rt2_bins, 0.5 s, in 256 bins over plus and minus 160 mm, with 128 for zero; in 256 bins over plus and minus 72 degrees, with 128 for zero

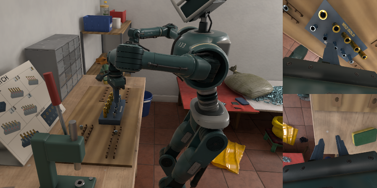R 366 -340 132, 1 1 -100, 97 26 1, 32. L 413 87 102, -1 0 -100, 49 -87 -1, 0. Base. Camera 251 1066 598, 4 -90 -42, -100 -5 3

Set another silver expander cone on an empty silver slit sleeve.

0 128 128 128 128 128 128 181 130 224 110 128 128 115 209 128 128 128
